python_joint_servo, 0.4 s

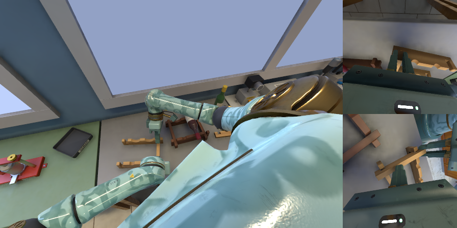R joints 24 32 -31 89 108 -126 31, 360 -220 91, -34 32 -88, -57 67 47, 0. L joints 52 -6 -107 87 54 -84 90, 274 -141 57, 24 -23 -94, 68 74 0, 14. Torso joints 399. Base. Head -45 52. Camera 99 -53 689, 44 -43 -79, -71 -71 0
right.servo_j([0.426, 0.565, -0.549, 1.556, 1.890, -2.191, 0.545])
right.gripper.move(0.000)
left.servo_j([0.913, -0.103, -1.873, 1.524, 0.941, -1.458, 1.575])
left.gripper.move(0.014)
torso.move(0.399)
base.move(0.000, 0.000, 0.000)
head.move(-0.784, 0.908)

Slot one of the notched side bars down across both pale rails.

right.servo_j([0.413, 0.538, -0.539, 1.505, 1.831, -2.159, 0.483])
right.gripper.move(0.001)
left.servo_j([0.890, -0.109, -1.886, 1.471, 0.917, -1.413, 1.546])
left.gripper.move(0.000)
base.move(0.000, 0.000, 0.001)
